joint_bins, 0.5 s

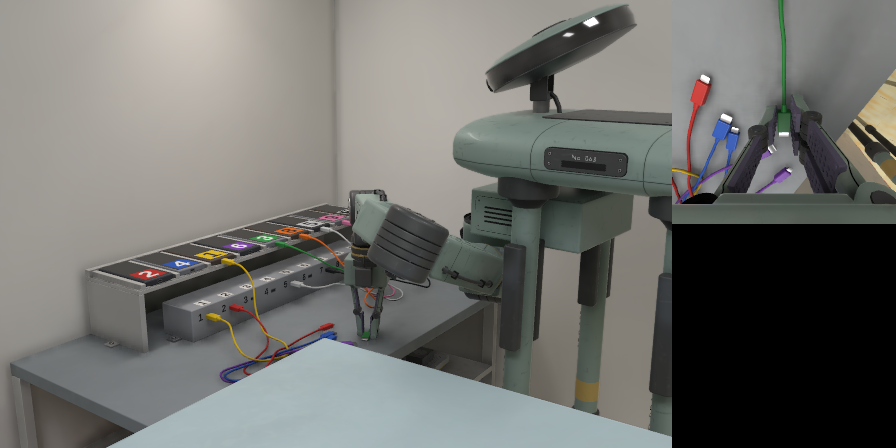R joints -104 110 70 146 -117 -84 -165, 458 104 20, 0 0 -100, -86 -51 0, 15. Torso joints 587. Base. Camera -461 1153 570, 67 -70 -23, -73 -69 -2

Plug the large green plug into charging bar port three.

134 124 102 108 107 102 172 0 128 128 128 128
